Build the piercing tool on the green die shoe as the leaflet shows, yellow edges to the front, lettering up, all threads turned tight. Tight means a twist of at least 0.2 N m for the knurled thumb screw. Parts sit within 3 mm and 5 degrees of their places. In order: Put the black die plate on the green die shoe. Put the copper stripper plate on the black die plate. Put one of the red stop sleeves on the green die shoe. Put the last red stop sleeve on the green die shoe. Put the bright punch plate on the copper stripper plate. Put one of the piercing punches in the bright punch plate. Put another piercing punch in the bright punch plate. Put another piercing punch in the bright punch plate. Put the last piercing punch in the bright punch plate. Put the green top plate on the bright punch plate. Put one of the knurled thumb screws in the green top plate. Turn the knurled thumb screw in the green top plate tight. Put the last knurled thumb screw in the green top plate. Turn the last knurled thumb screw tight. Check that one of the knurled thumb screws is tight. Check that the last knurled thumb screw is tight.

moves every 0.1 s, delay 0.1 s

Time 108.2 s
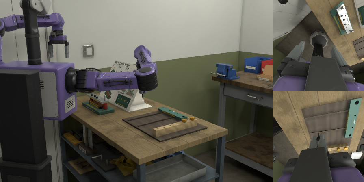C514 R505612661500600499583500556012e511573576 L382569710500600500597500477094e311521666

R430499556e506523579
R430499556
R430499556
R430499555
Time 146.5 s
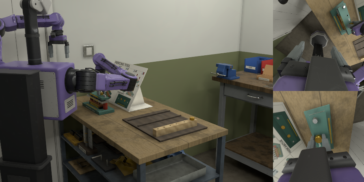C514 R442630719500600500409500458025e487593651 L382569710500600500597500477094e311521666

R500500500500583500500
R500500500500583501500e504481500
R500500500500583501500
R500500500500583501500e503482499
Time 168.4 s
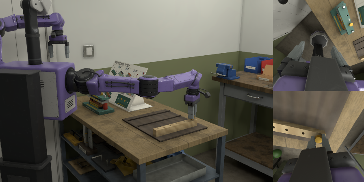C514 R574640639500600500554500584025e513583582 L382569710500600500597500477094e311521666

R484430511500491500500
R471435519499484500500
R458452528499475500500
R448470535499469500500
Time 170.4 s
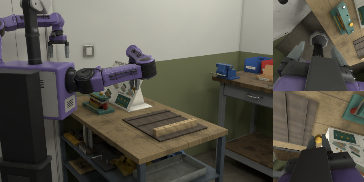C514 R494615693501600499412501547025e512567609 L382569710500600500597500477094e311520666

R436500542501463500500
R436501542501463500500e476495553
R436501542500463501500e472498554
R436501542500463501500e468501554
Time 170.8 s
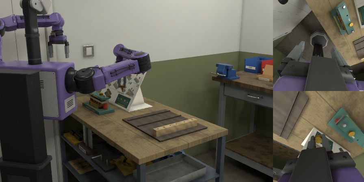C514 R475615706501600500400501509025e506563626 L382569710500600500597500477094e311520666

R436501542500463501500e464501552
R436501541501463501500e460503551
R436501541501464501500e455504550
R436501541501464500500e452508546
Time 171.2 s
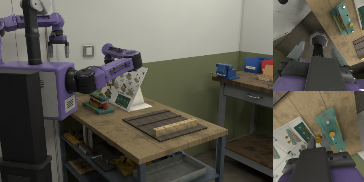C514 R456615719500600499405500470025e495563642 L382569710500600500597500477094e311521666

R439503539501465500500
R445507535501468500500
R458516526500476501500
R473522517500485501500
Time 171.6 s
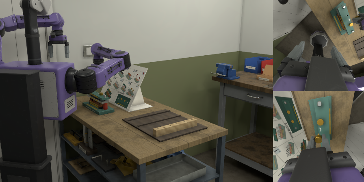C514 R438616731501600500421500438025e480566656 L382569710500600500597500477094e311521666

R486520509
R494512503501496500500
R498505501
hold
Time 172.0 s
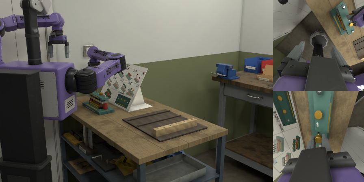C514 R433621734500600500428500431025e474569660 L382569710500600500597500477094e311521666

R499501500500500500500
hold
R500501500
R500504500
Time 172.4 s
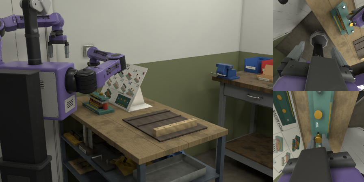C514 R432622734500600500428500431025e474569660 L382569710500600500597500477094e311521666

R500509500499500501500
R500513500
R500516500
R500517500e502511500
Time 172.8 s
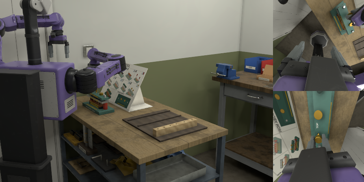C514 R432625734500600499428499431025e473570661 L382569710500600500597500477094e311521666

R500517500e502512500
R500513500
hold
hold
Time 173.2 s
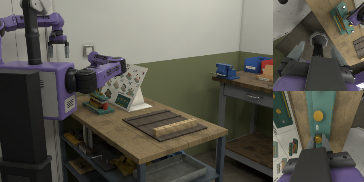C514 R432629734500600499428499431025e474574661 L382569710500600500597500477094e311521666

hold
hold
R500502500500525500500
R500502500500550500500
R500502500500570501500e499484499
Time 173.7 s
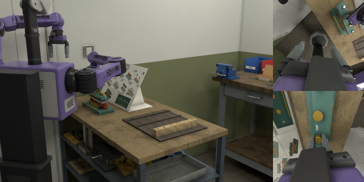C514 R432629734500600500427500431025e474573661 L382569710500600500597500477094e311521666

R500502500500579501500
R500502500500582501500e497485500
R500502500500583500500
R500502500500583501500
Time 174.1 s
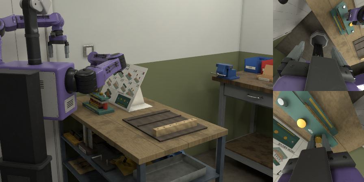C514 R433629734500600501400500506025e473568660 L382569710500600500597500477094e311521666

R500502500500583501500e494483500
R500502500499583501500
R499502500499583501500
R499502500499583501500e489482500
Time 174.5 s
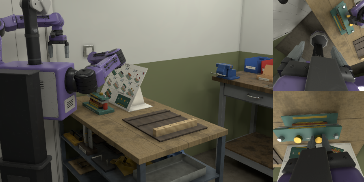C514 R433629734500600501442499581025e472562660 L382568710500600500597500477094e311521666

R499502500499583500500
R499502500499583500500
R499502500499583500500e485484500
R499502500499583500500
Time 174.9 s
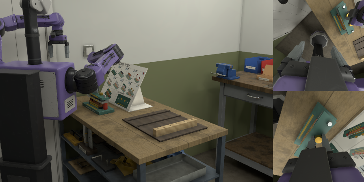C514 R433629734500600501527499596025e468556659 L382568710500600500597500477094e311520666

R499502500499583500500
R499502500499583500500
R499502500500583500500e480485500
R499502501500584500500
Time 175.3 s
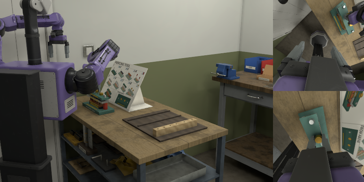C514 R433630733501600501592499540025e463550659 L382569710500600500597500477094e311521666

R499502501500584501500
R499502501500583501500
R499502501499583500500e477490500
R499502501499583500500
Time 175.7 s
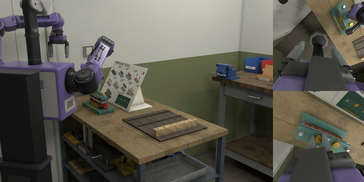C514 R433630733501600500588500453025e456545659 L382568710500600500597500477094e311521666

R499502501499579500500
R500502501500558500500
R500502501500534500500
hold
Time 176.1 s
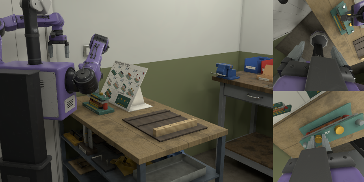C514 R432630734500600500524500403025e449542658 L382568710500600500597500477094e311521666

hold
hold
hold
R500502500499477500510
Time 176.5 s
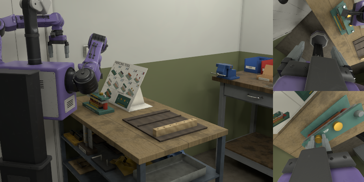C514 R432630734500600500512500401025e448542658 L382568710500600500597500477094e311521666

R500502500499453500508e515508502
R500501501499433500500
R500499501500426500500
R500497500500423500500
